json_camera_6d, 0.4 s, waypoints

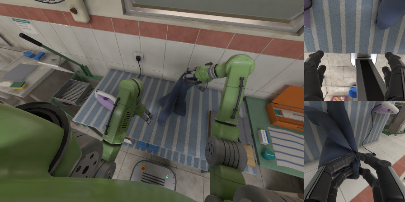R 195 -128 629, -45 -2 89, -83 -37 -42, 0, tips 18 -4 146, 18 10 145, -18 9 148, -18 -8 147. L -78 94 646, 0 56 83, 96 23 -15, 126, tips 18 74 147, 18 -74 147, -18 -74 147, -18 74 147. Base. Camera 1630, 0 -55 -83
{"right": {"position": [0.195, -0.128, 0.629], "rotation": [-0.336, 0.930, -0.151, -0.829, -0.367, -0.422], "gripper": 0.000, "thumb": [0.018, -0.004, 0.146], "index": [0.018, 0.010, 0.145], "middle": [-0.018, 0.009, 0.148], "ring": [-0.018, -0.008, 0.147]}, "left": {"position": [-0.078, 0.094, 0.646], "rotation": [0.275, -0.799, 0.535, 0.962, 0.228, -0.153], "gripper": 0.126, "thumb": [0.018, 0.074, 0.147], "index": [0.018, -0.074, 0.147], "middle": [-0.018, -0.074, 0.147], "ring": [-0.018, 0.074, 0.147]}, "base": [0.000, 0.000, 0.000]}

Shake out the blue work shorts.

{"right": {"position": [0.185, -0.164, 0.564], "rotation": [-0.593, 0.779, -0.204, -0.663, -0.616, -0.426], "gripper": 0.000, "thumb": [0.018, 0.025, 0.126], "index": [0.018, -0.029, 0.118], "middle": [-0.018, -0.036, 0.113], "ring": [-0.018, 0.035, 0.114]}, "left": {"position": [-0.078, 0.094, 0.646], "rotation": [0.274, -0.799, 0.535, 0.962, 0.228, -0.153], "gripper": 0.126, "thumb": [0.018, 0.074, 0.147], "index": [0.018, -0.074, 0.147], "middle": [-0.018, -0.074, 0.147], "ring": [-0.018, 0.074, 0.147]}, "base": [0.000, 0.000, 0.000]}
